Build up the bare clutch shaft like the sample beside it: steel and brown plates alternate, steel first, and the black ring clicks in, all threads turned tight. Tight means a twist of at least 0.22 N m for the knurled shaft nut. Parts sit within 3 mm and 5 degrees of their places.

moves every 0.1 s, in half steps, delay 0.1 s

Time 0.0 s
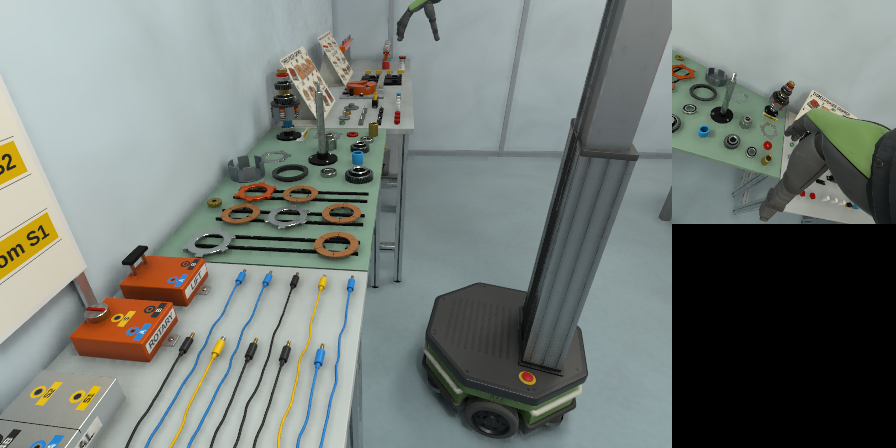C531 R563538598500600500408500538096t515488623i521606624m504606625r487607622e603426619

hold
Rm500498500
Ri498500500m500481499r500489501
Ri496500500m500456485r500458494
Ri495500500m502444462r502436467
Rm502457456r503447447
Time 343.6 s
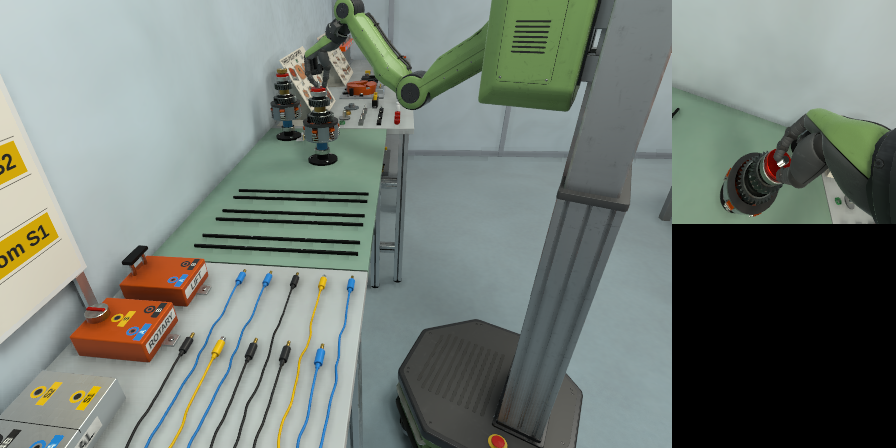C531 R482564567500600500412500548002t510530624i523551622m506544570r490542562e551564530

Rt507506497i496500499
R500500506t506507498i496499500
hold
Rt500496500i497509502
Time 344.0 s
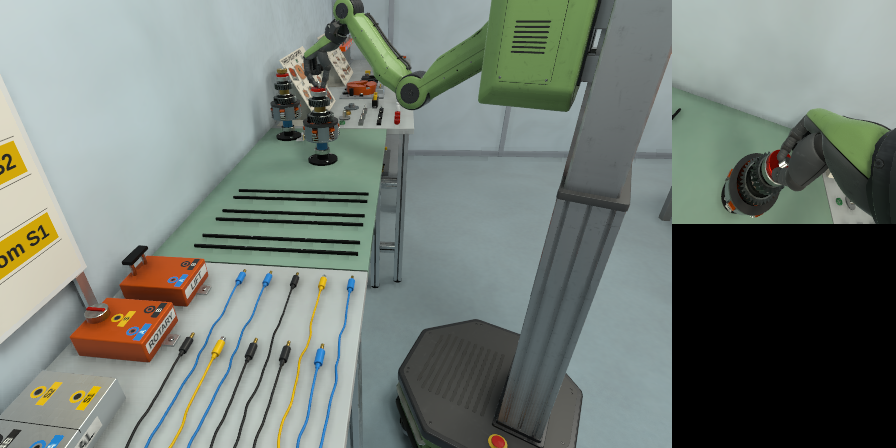C531 R482564566500600500412500548005t517529624i519553621m506544570r490542562e550564530

R503500510t499492500i498512502
Rt498492500i498512502
Rt494495500i503506500
Rt488500500i509501500
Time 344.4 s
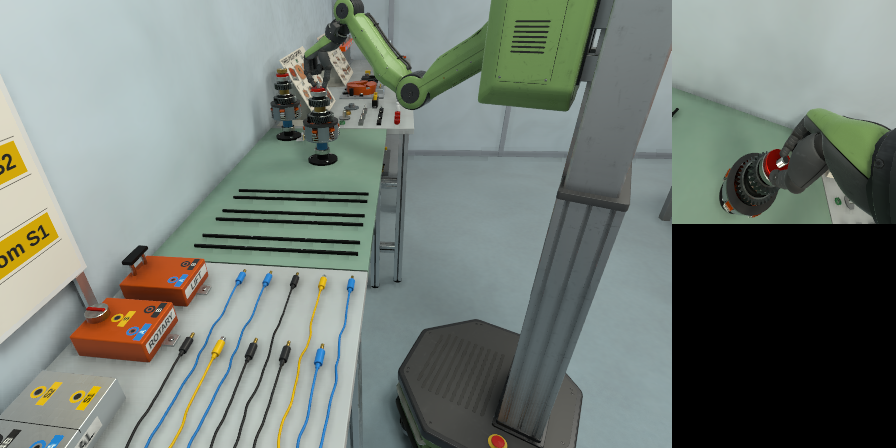C531 R482564568500600500412500548016t517523624i516562623m506544570r490542562e551564530

R498500496t485504500i514496500
Rt487506500i512494500
Rt495508500i505493500
Rt503510500i498491499
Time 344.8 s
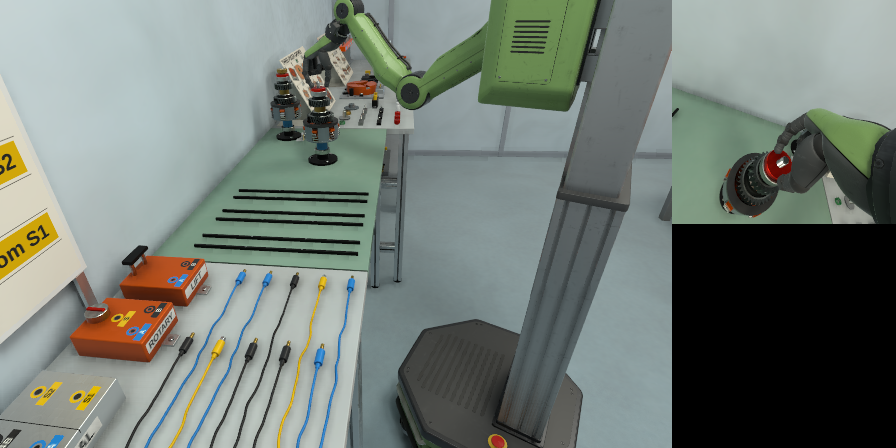C531 R482564567500600500412500548013t503524624i529561623m506544570r490542562e551564530

Rt507511499i494489497
Rt509507500
Ri496496498
Rt507505499
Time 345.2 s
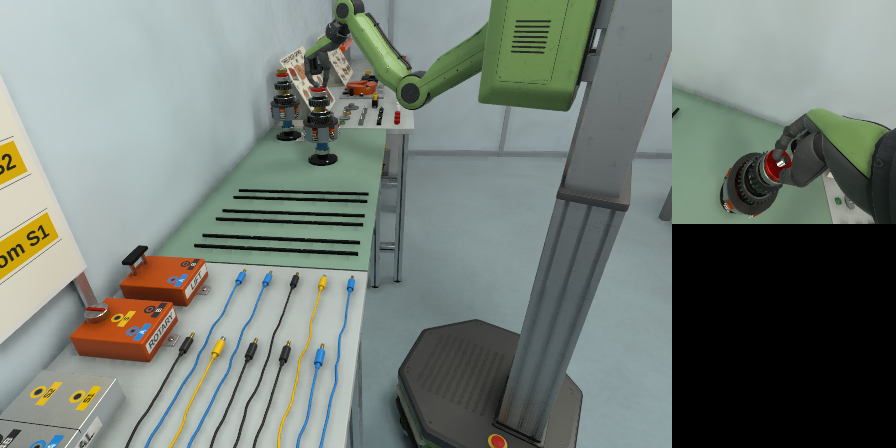C531 R482564567500600500412500548001t504531624i526551622m506544570r490542562e551564530

Rt505504498i497501500
Rt506504498i497501500
Rt507505498i496501500
R498500504t507506498i496501500
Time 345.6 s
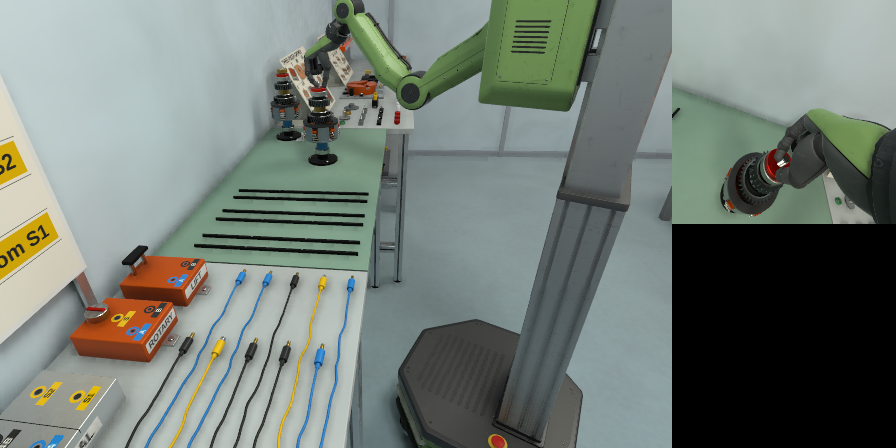C531 R482564567500600500412500548002t510530624i523550621m506544570r490542562e551564530

Rt506506498i496500500
Rt505507498
R501500510t501496500i497509503
Rt500493500i497512502
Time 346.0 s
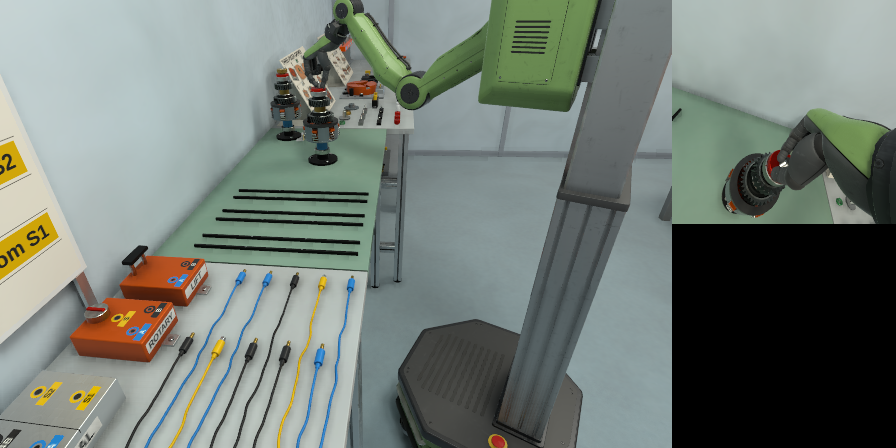C531 R482564566500600500412500548004t518529624i518551621m506544570r490542562e550564529

Rt499492500i497514502
Rt497494500i500510501
Rt491498500i507503500
R498500496t486503500i513498500
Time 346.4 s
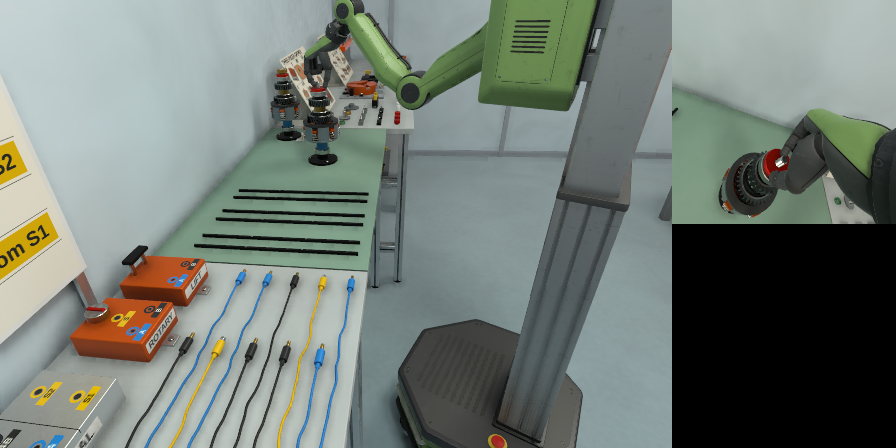C531 R482564568500600500412500548017t517522624i516563623m506544570r490542562e551564530

Rt485506500i514494500
Rt491507500i508493500
R500500500t499509500i500492499
Rt506511499i495490498
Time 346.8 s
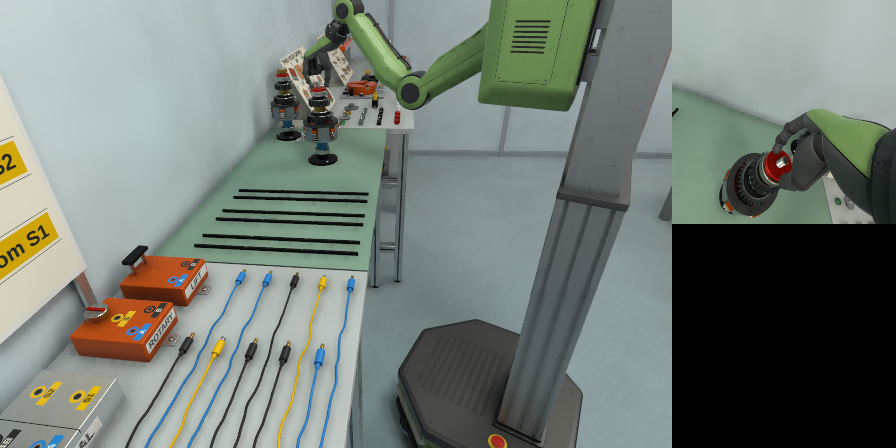C531 R482564567500600500412500548011t501526624i531559623m506544570r490542562e551564530

Rt508511499i494490497
Rt508505499i496494498
Ri497498499
Rt507504499i498501500
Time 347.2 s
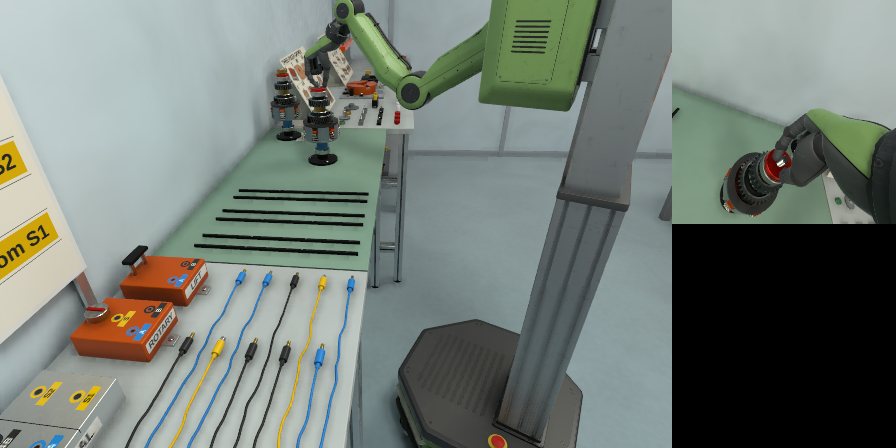C531 R482564567500600500412500548000t505532624i525549621m506544570r490542562e551564530

Rt507505498i497501499
Rt507505498i496501499
Rt507506498i495501500
R500500504t506506498
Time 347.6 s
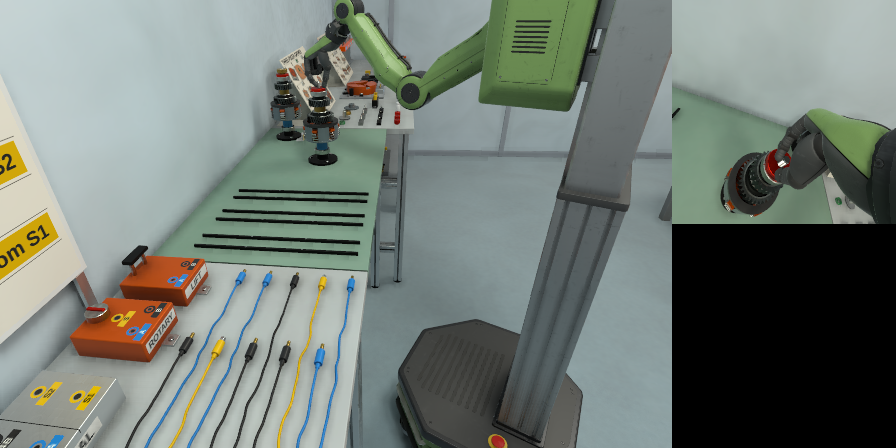C531 R482564567500600500412500548003t512530624i522551621m506544570r490542562e551564530

Rt506507498i497500500
Rt505507498
R501500510t500494500i497510502
Rt499491500i497513502
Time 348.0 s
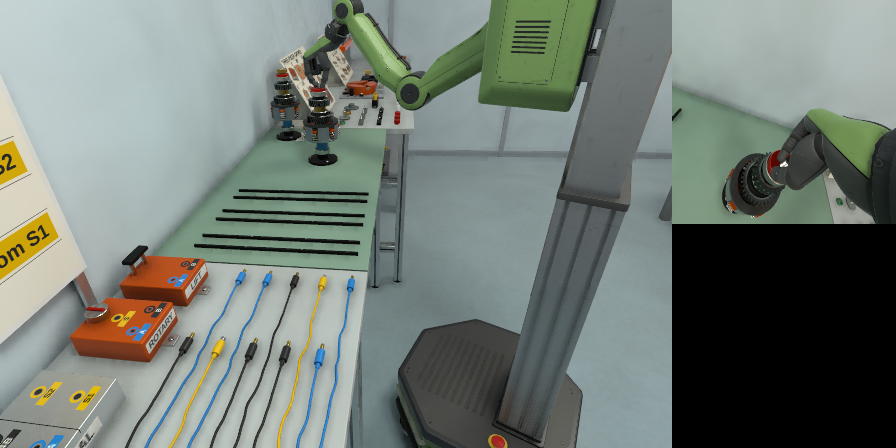C531 R482564566500600499412500548003t519530624i518552621m506544570r490542562e550565529

Rt497491501
Rt493495500i504507501
Rt488501500i511500501
R498500496t485505500i514496501
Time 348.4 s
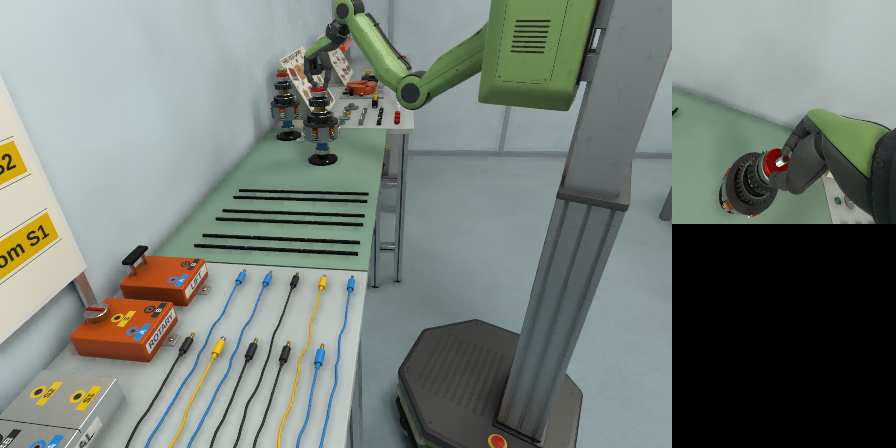C531 R482564568500600500412500548018t516521624i516564623m506544570r490542562e551564530

Rt489507500i511493500
Rt496508500i504492499
Rt503510499i497491498
Rt507511499i493490497
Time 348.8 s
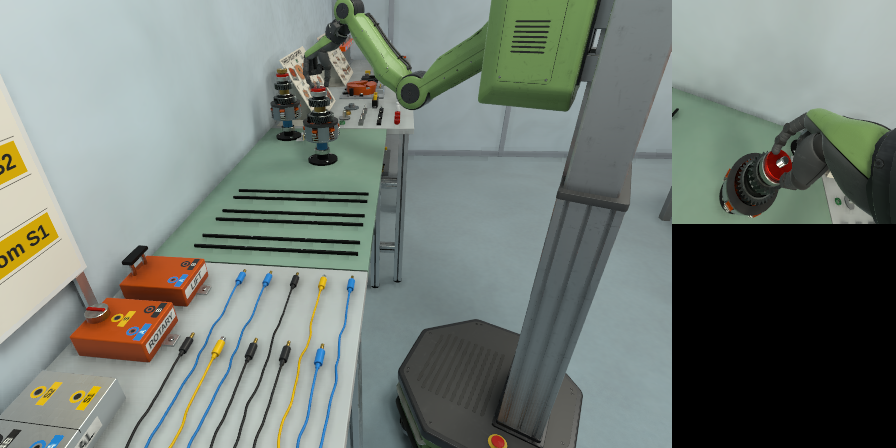C531 R482564567500600500412500548009t501528624i531558623m506544570r490542562e551564530

Rt508506500
Ri497497499
Rt507504499
Rt506504498i497500499
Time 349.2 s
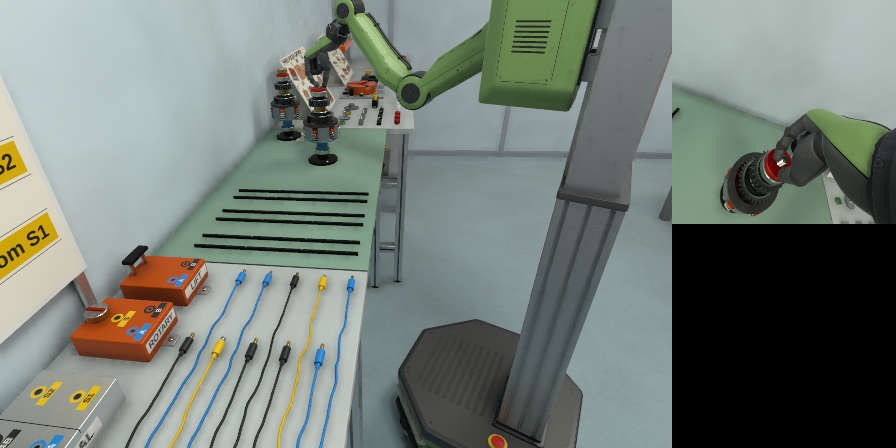C531 R482564567500600500412500548000t507532625i524550621m506544570r490542562e551565530

Rt507504498i496501499
Rt507505498i495501499
R498500504t508506498i496500500
R500500506t507506498i496499500
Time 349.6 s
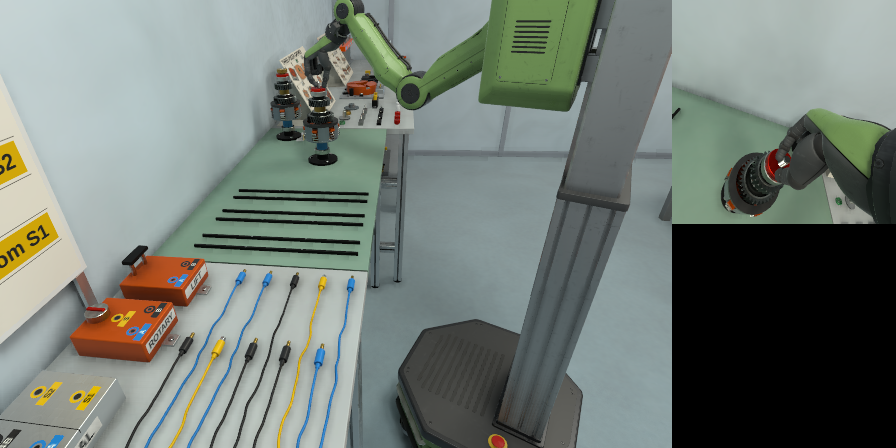C531 R482564566500600500412500548004t512530624i521552621m506544570r490542562e551565530

Ri498499500
Rt501505498i499500500
R503500510t499499499i498506501
Rt499493500i497512502
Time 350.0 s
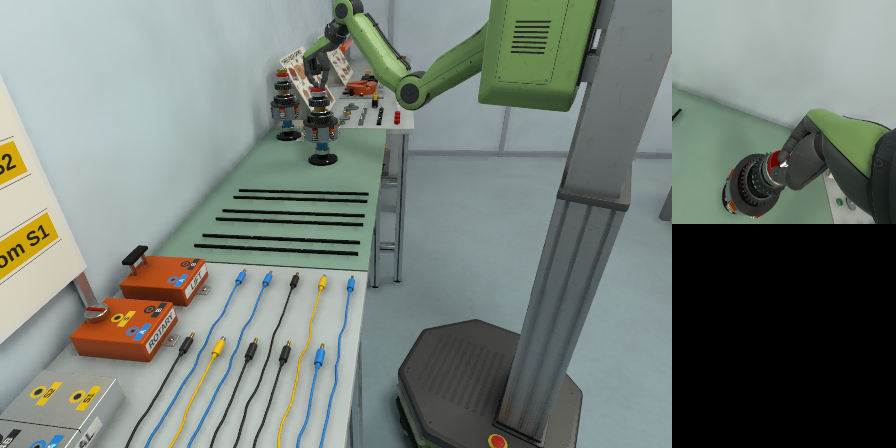C531 R482564566500600500412500548004t518529624i518552621m506544570r490542562e550565529

R503500510t499492500i497513502
hold
R500500500t499497500
Ri501502500
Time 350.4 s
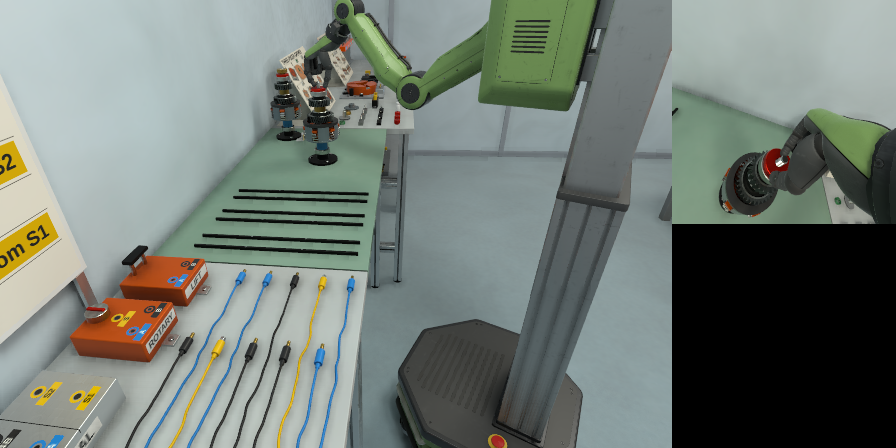C531 R483564568500600500412500548017t517522623i515564623m507544570r490542562e551564530

hold
R500502500t500501500i500501500m500500501r500500501
Rt499503501i499503502m500499503r500499503
Rm500499504r500499504
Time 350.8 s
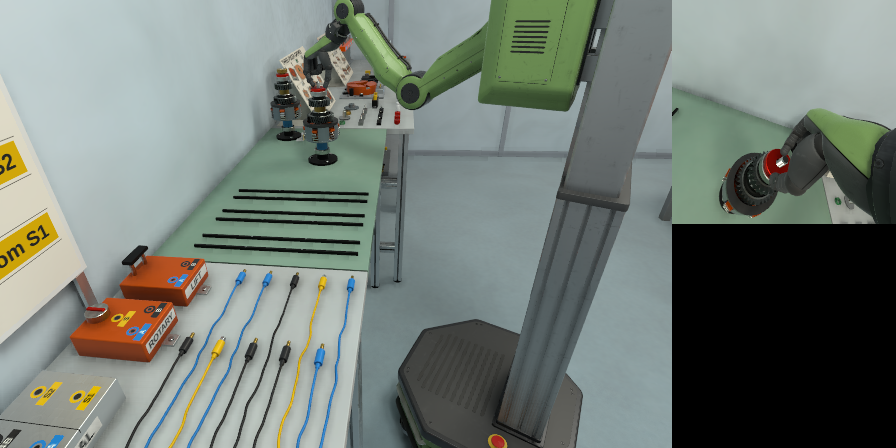C531 R482564567500600500412500548019t516521623i516565623m506544570r490542562e551564530

Ri499504503m500500502r500499503
R498502500t499498500i499508502m500500502
R498490500t499491500i499517501
R498470502i499519500
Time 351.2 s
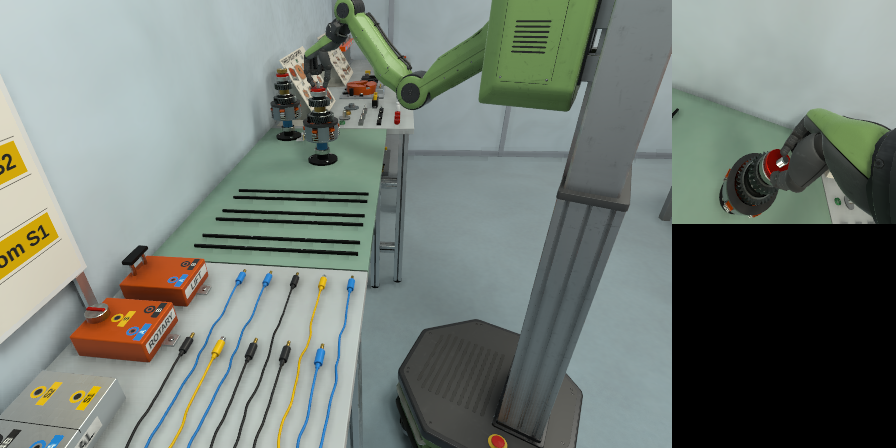C531 R482564567499600500412500548017t515523624i515567625m507543573r490540566e551564530

R500450504i500511499
R503440510500502498500i500500499
R516440537499508492500i500496500
R527448572497516484500i500496500
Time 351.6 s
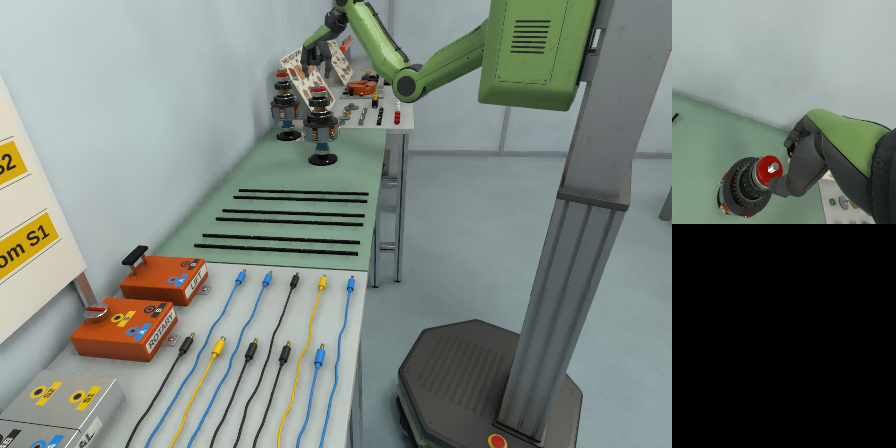C531 R482556568500600500413500549033t515515624i515583625m507543575r490540566e548559532

R540464595495522480500
R549476603493524480500
R558486602493524482500
R564490598493526484500
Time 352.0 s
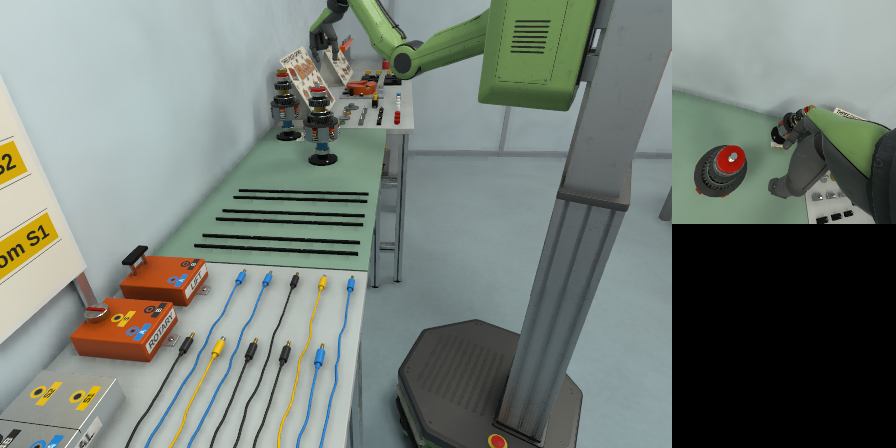C531 R490547585513599495421513560032t515514624i515579625m507543575r490540566e548545545

R570492597493526486500
R574494595493526488500
R578496589493528490500
R585496586493528491500
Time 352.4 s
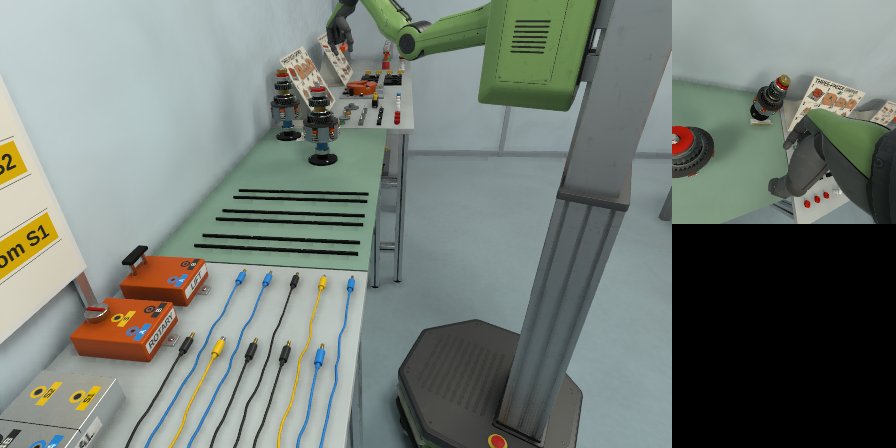C531 R504545604522597486435525572032t515514624i515579625m507543575r490540566e555535556

R589496582492528493500
R591498578492528493500
R596502572492528495500
R596502568492528495500
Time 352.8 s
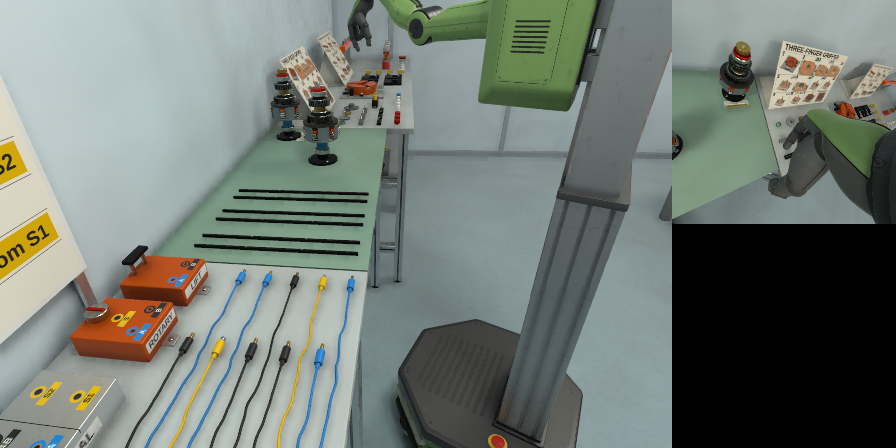C531 R522545621523594476453533582032t515514624i515579625m507543575r490540566e564527565

R600502563492528497500
R602504559492530497500
R605506555492530499500
R609508551492530499500
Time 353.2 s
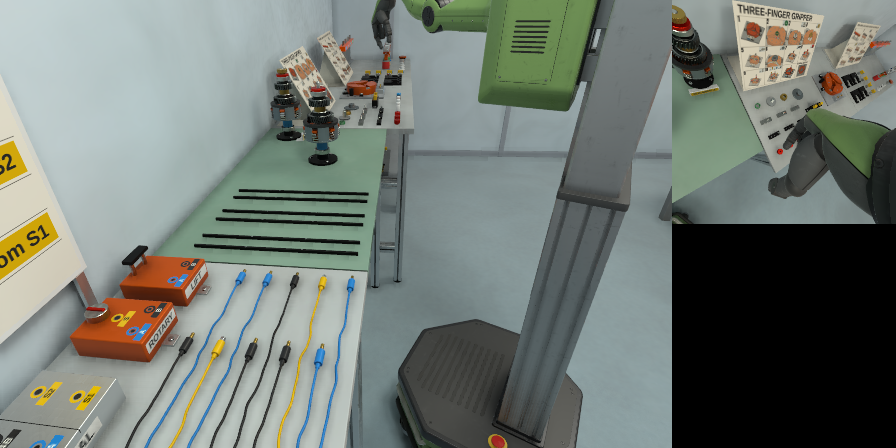C531 R542545634519592465471539587032t515514624i515579625m507543575r490540566e574520572

R611508545494530500500
R614508541494530502500
R614510535494530502500
R614514529494530504500
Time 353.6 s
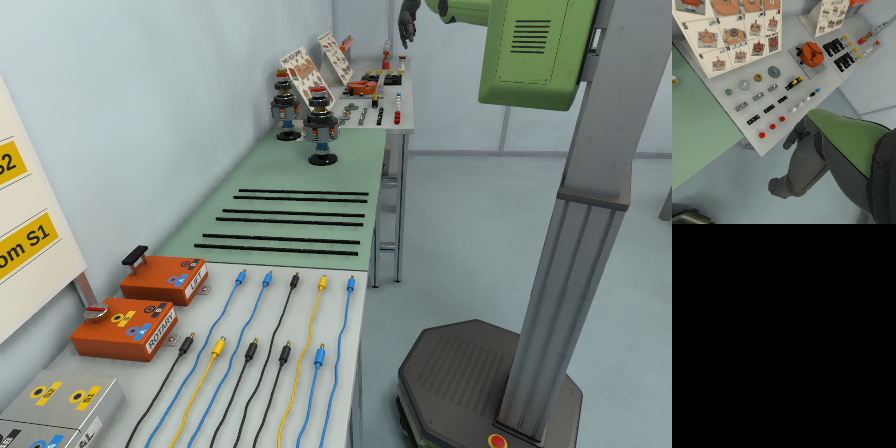C531 R565547643510590457490544589032t515514624i515579625m507543575r490540566e587515577

R615516525494530504500
R617516522494532504500
R617518516496532504500
R620520510496530504500
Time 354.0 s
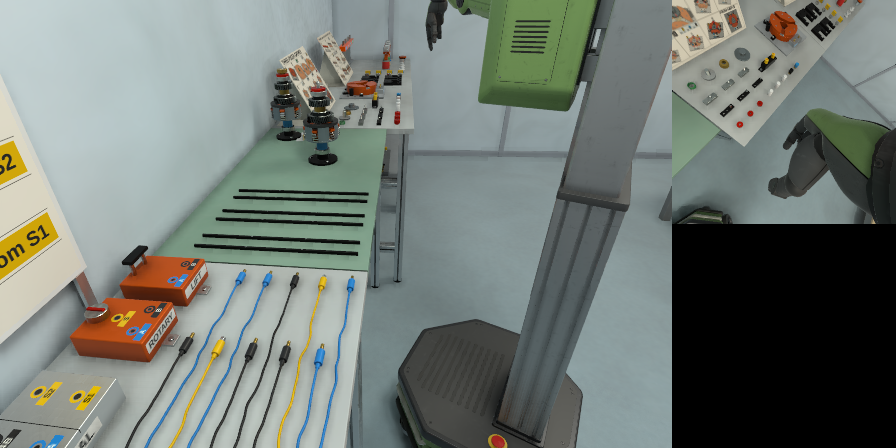C531 R585550648499588452506548588032t515514624i515579625m507543575r490540566e600511580

R616522506496530506500
R612522499496530506500
R596522496496526504500
R572516495498520504500
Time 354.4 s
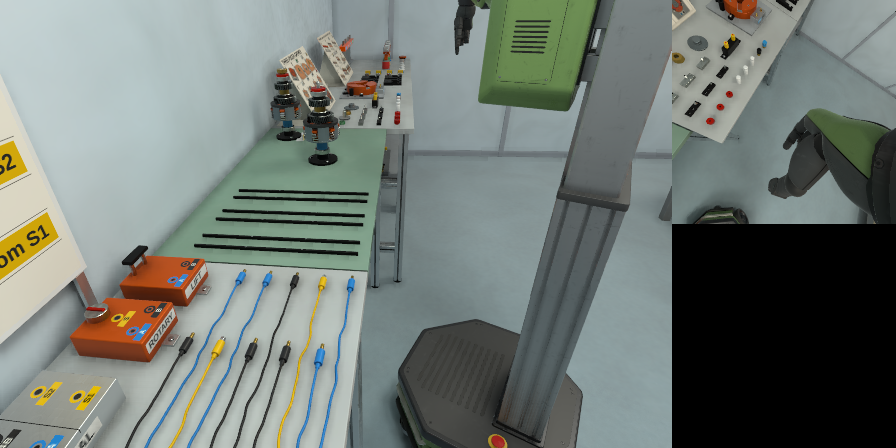C531 R612555649483585450525553581032t515514624i515579625m507543575r490540566e614508580

R540510495498512502500
R514504497
hold
hold
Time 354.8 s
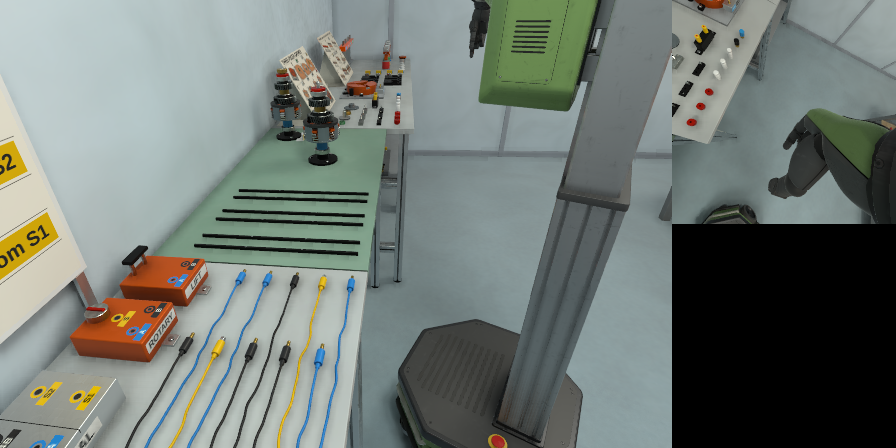C531 R622557648476584451531554578032t515514624i515579625m507543575r490540566e621507580

R500500500
hold
hold
R502498500
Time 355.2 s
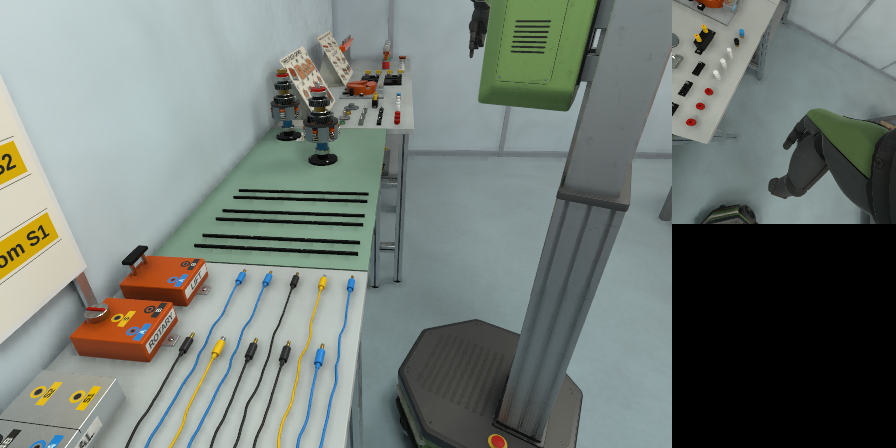C531 R622557648477584451532554578032t515514624i515579625m507543575r490540566e620508580

hold
hold
hold
R500500498
R500504498
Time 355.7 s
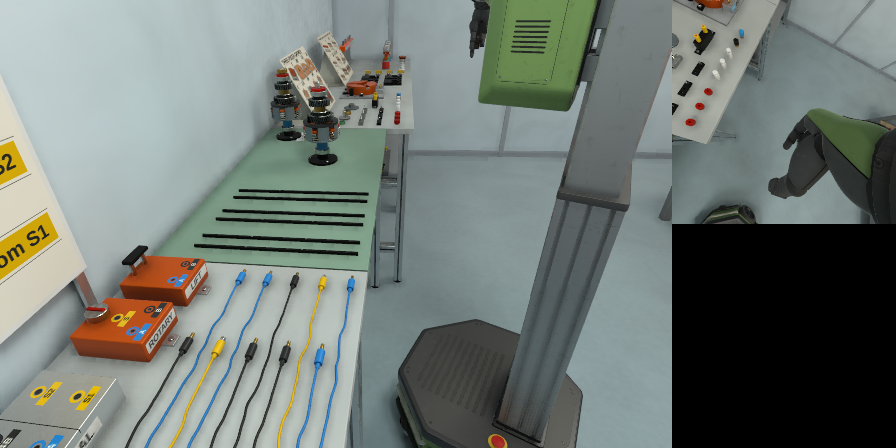C531 R622557648477584451532554578032t515514624i515579625m507543575r490540566e621508580

R500510500e500510500
R500518500e500520500
R500524500e500528500
R498530500e500532500
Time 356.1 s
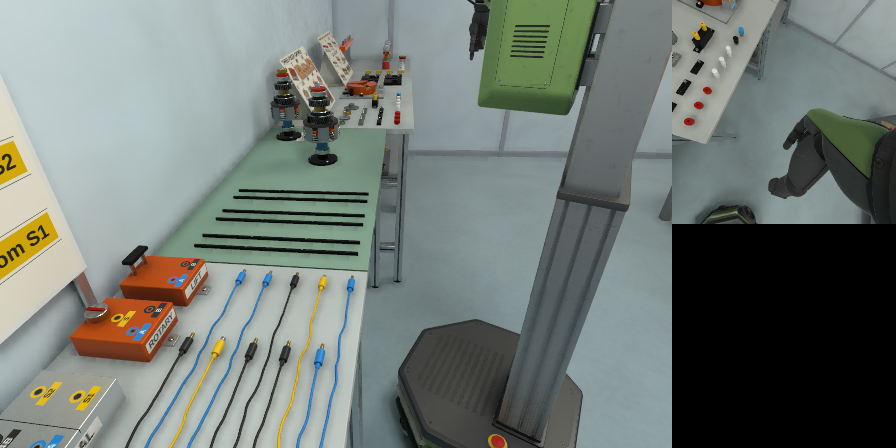C531 R622560648477584451532554578032t515514624i515579625m507543575r490540566e621509580

R498536500e498538500
R498544500e500542500
R500550500e500544500
R500552500e500544500
